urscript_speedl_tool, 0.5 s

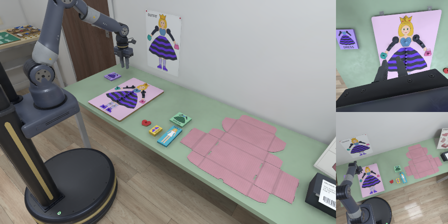R -259 589 1219, 0 100 -1, 90 0 -43, 24. Base. Camera 763, 1 61 79, 100 -2 0

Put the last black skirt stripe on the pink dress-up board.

speedl(in_tool([0.017, -0.005, 0.001, 0.00, 0.01, -0.02]), a=5)
rq_move(199)
set_base([0.000, 0.000, 0.000])
